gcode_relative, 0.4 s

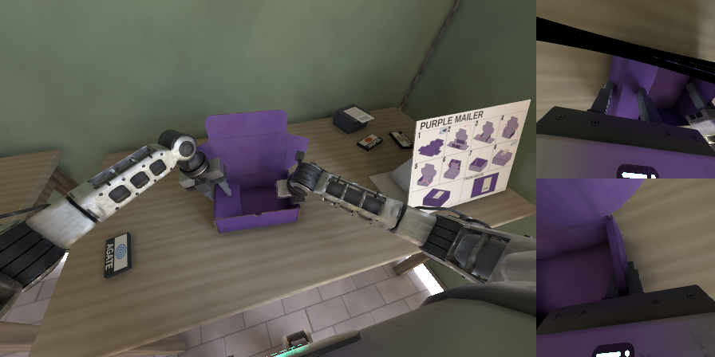R 480 -193 804, 47 -5 -88, -10 -100 0, 9. L 499 29 854, 3 -27 -96, -9 -96 26, 42. Base. Head -15 49. Camera 113 -20 1329, 64 -17 -75, -26 -97 0

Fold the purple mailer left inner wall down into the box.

T1 G91 G1 X0.0 Y0.0 Z0.0 A0.0 B0.0 C0.0 S0.0
T2 G91 G1 X1.9 Y4.3 Z-25.6 A11.1 B-16.6 C0.4 S28.0
